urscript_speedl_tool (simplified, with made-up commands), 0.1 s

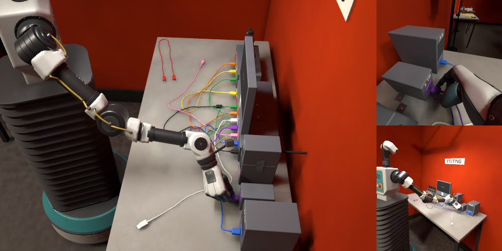R 150 1051 638, 57 82 -4, -9 1 -100, 5, tips 15 32 124, 16 60 126, 7 45 62, -10 43 56, -22 42 51. Base. Camera 1089, 0 73 68, 100 0 0

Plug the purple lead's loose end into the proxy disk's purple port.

speedl(in_tool([0.016, -0.010, 0.009, 0.02, 0.08, 0.14]), a=5)
rq_move(255)
set_thumb([0.000, 0.000, 0.000])
set_index([0.000, -0.008, -0.010])
set_middle([0.000, 0.000, 0.000])
set_ring([0.000, 0.000, 0.000])
set_little([0.000, 0.000, 0.000])
set_base([0.000, 0.000, -0.01])
